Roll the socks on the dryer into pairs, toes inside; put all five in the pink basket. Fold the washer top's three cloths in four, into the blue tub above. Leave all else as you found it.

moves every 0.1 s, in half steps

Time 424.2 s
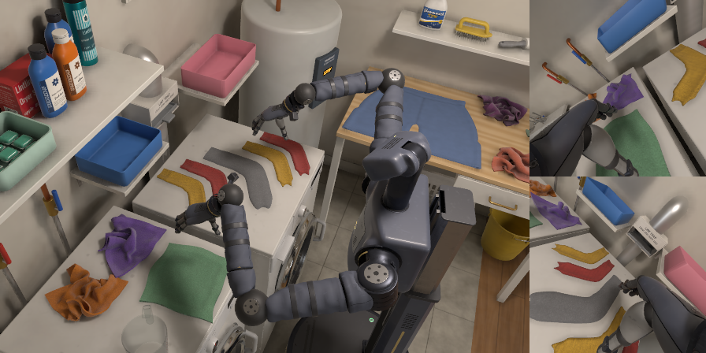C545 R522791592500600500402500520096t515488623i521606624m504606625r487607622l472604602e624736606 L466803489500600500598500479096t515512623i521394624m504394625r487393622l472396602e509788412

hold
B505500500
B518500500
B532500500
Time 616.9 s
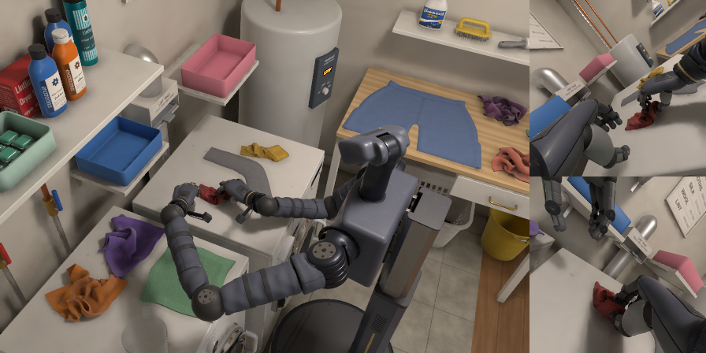C545 R481838555456581540440441554006t515539623i521560625m504561625r488558622l472560609e585846553 L457818528508589545484546412038t514480624i521426626m504426626r487426622l472424609e480789415

L502522470520530495500t501501500l500499500
Rr500499500l500498500 L504522472520530495500
Rt500503499r500499500 L504522474518530495500t500502500i500499500m500499500r500499500l500499500
Rt500501500i499497500 L504524474518528493500t500501500
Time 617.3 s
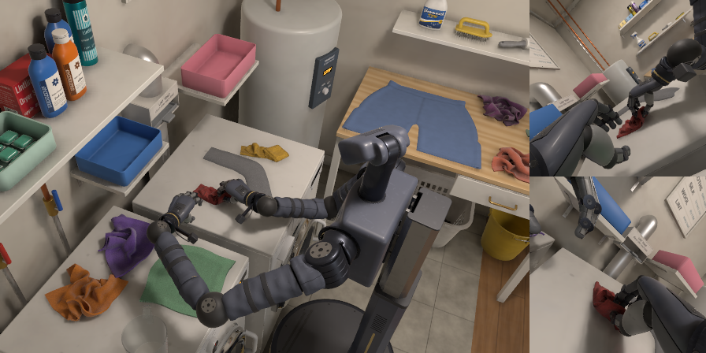C545 R481838555456581540440441554006t515539623i521560625m504560625r488557622l472558609e585846553 L458822522523581554468559426040t515481624i521426626m504426626r487425622l472423609e483799416

Rt500500501m500499500r500499500 L502524474516526493500t500501500i500499500m500499500r500499500l500499500
Rt500499501i500498500 L503520480512522493500
Ri500498499r500498500l501499500 L503512486510516495500
Ri500498499m500499500r500498500l501498500 L502508494504510498500
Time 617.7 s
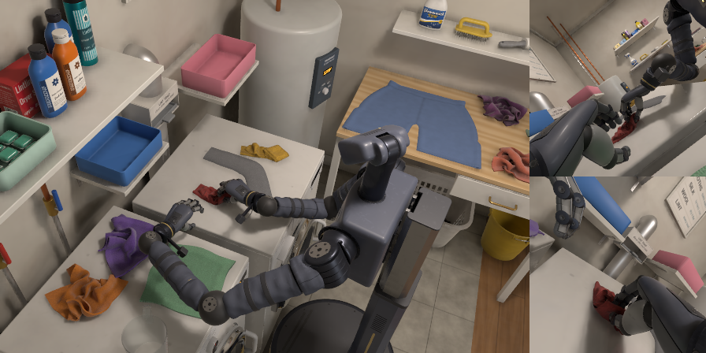C545 R481838555456581540440441554008t515537624i521560625m504560625r487555622l472557609e585846553 L459826517535574557461567437041t515481624i521425626m504425626r487425622l472422610e484804420

L500502498
Rl500499500
hold
Ri500498500m500499500
R502496498496498494500t500505498i500496499m500498499
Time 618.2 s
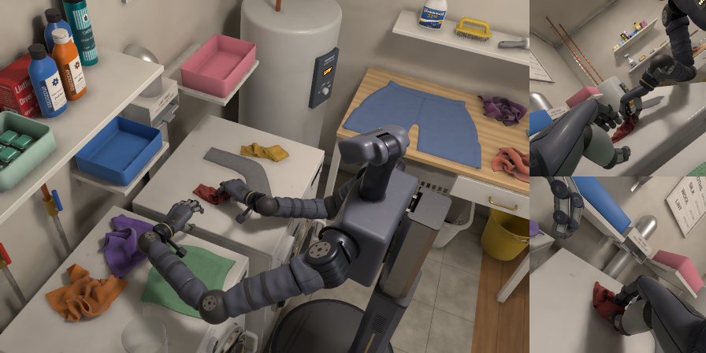C545 R481838555456581540440441554008t515537624i521560625m504560625r487554622l473556609e585846553 L459826517535575556460567437041t515481624i521425626m504425626r487425622l472422610e484804421

R504492498489496487500t500506498e483490509
R504490496482496479500m500498499r500499500e470480522
R506490496478496476500i500496499e464474527
R510490493478496476500e464474525
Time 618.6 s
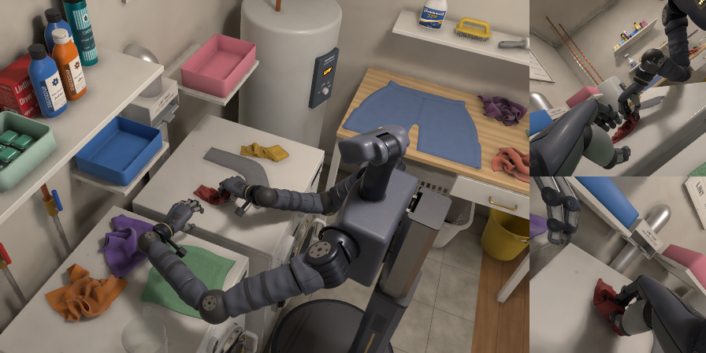C545 R482837554467590528431457559006t515538624i521559625m504559625r487553622l473556609e579843557 L459826517535575556460567437041t515481624i521425626m504425626r487425622l472422610e484804421

R511490489482494477500e471480512
R513490487484494479500e478488500
R517492483485494483500
R523492480487492483500
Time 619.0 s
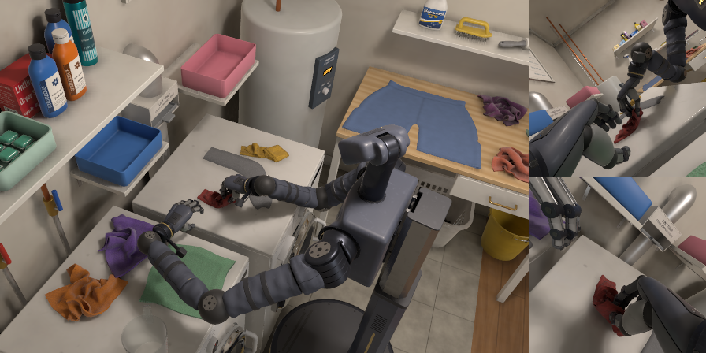C545 R485835550481597515423476560005t515538624i521558625m504558625r488553622l473556609e574839558 L459826517535575556460567437041t515481624i521425626m504425626r487425622l472422610e484804421

R526494478489492483500
R528494474489492485500
R530496474489492485500
R528496474491494487500
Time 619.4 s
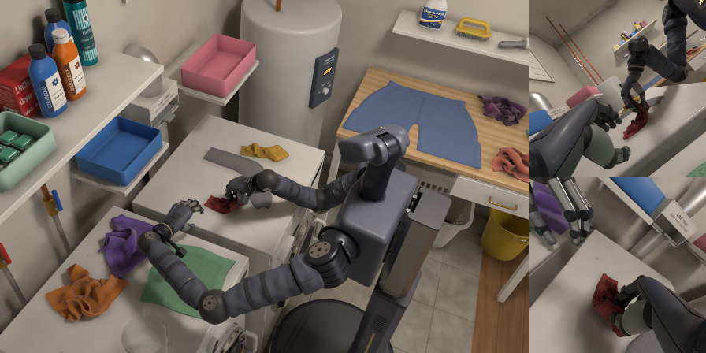C545 R492834544492600505418491556005t515538624i521558625m504558625r488553622l473556609e572839555 L459826517535575556460567437041t515481624i521425626m504425626r487425622l472422610e484804421

R524496478491494489500
R521498482493496490500
R515498487495496492500
hold
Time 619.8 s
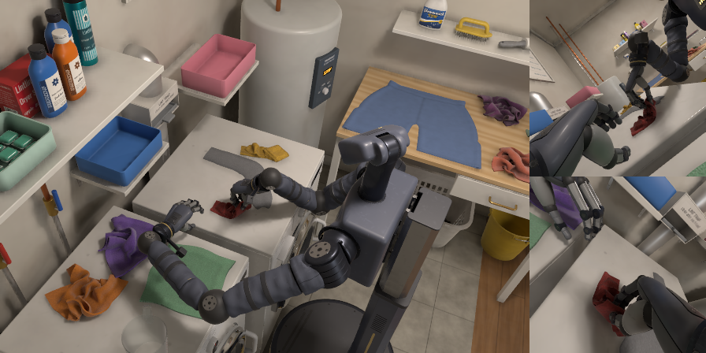C545 R497833540499600500415499553005t515538624i521558625m504558625r488553622l473556609e571839553 L459826517535575556460567437041t515481624i521425626m504425626r487425622l472422610e484804421

R502498498500500498500
R500500500
hold
hold
hold
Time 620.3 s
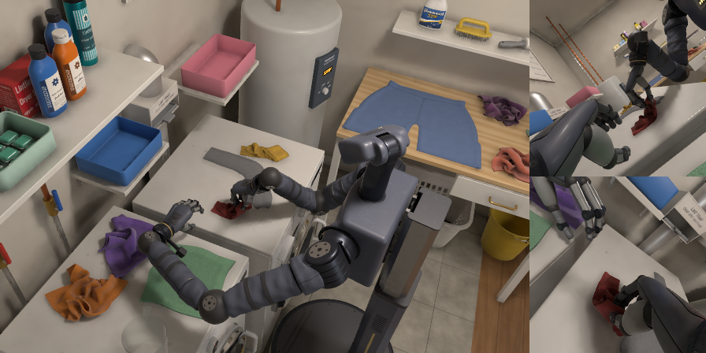C545 R497833540500600500415500553005t515538624i521558625m504558625r488553622l473556609e571839553 L459826517535575556460567437041t515481624i521425626m504425626r487425622l472422610e484804421

Re499494518
Re496478554
Re492464579
Re488454585
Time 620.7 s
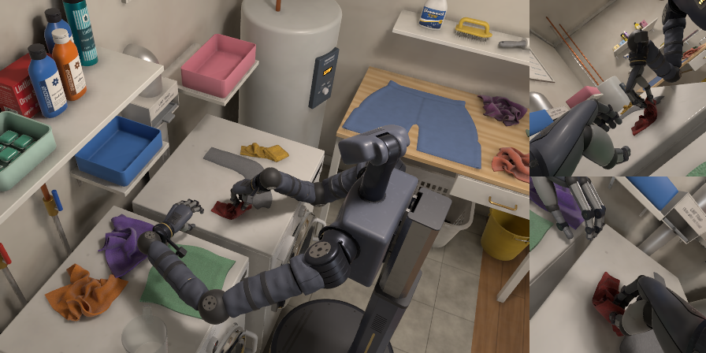C545 R497833540500600501415500553005t515538624i521558625m504558625r488553622l473556609e570835563 L459826517535575556460567437041t515481624i521425626m504425626r487425622l472422610e484804421

Re488446581
Re488440575
Re487434571
Re487428565 Le498494498
